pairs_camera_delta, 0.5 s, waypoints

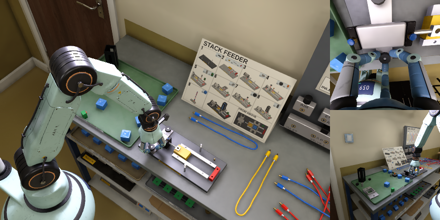R -54 149 1346, 2 60 80, 31 76 -57, 26, tips 0 -21 145, 19 9 146, -18 11 146. Base. Camera 2104, -1 -60 -80

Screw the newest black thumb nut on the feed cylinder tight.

position x=+0 y=+0 z=+0 rotation rx=-0.2 ry=-10.3 rz=-13.6 grip=-3 thumb thumb_x=+0 thumb_y=-3 thumb_z=+1 index index_x=-5 index_y=-1 index_z=+0 middle middle_x=+0 middle_y=+0 middle_z=+0 | base forward=-1 left=+0 turn_left=+0.0
